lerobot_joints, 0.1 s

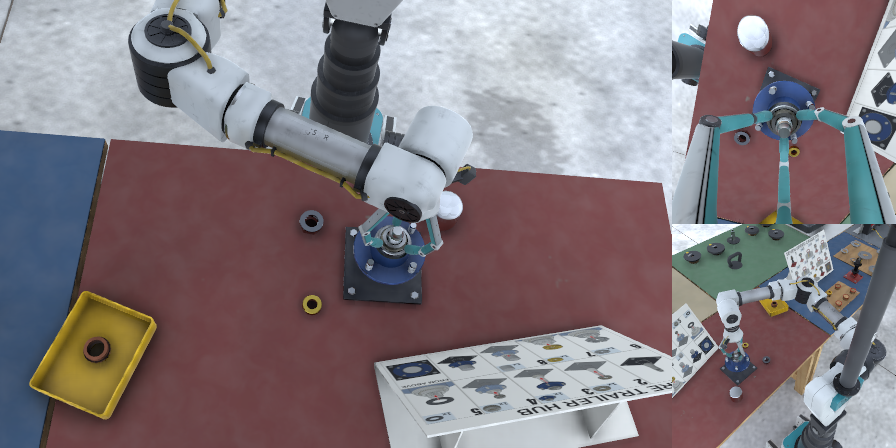R joints 102 6 -89 81 -83 93 -107, 492 141 134, 0 0 -100, 100 3 0, 42, tips 0 -27 198, 24 14 199, -24 14 199. Torso joints 287. Base. Camera 942 42 1116, -42 0 -91, -19 98 9
{"j1.pos": 102.5, "j2.pos": 5.8, "j3.pos": -89.0, "j4.pos": 80.6, "j5.pos": -83.2, "j6.pos": 93.0, "j7.pos": -106.5, "grip.pos": 24, "thumb_x.pos": 0.0, "thumb_y.pos": -27.0, "thumb_z.pos": 198.1, "index_x.pos": 24.3, "index_y.pos": 14.3, "index_z.pos": 198.8, "middle_x.pos": -23.6, "middle_y.pos": 13.8, "middle_z.pos": 198.7, "t1.pos": 286.9, "forward.pos": 0.0, "left.pos": 0.0, "turn_left.pos": 0.0}

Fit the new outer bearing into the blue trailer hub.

{"j1.pos": 102.4, "j2.pos": 5.7, "j3.pos": -89.1, "j4.pos": 80.5, "j5.pos": -83.2, "j6.pos": 93.0, "j7.pos": -106.6, "grip.pos": 34, "thumb_x.pos": 0.0, "thumb_y.pos": -33.8, "thumb_z.pos": 199.1, "index_x.pos": 32.3, "index_y.pos": 18.8, "index_z.pos": 199.7, "middle_x.pos": -31.1, "middle_y.pos": 18.1, "middle_z.pos": 199.7, "t1.pos": 286.9, "forward.pos": 0.0, "left.pos": -0.1, "turn_left.pos": 0.0}
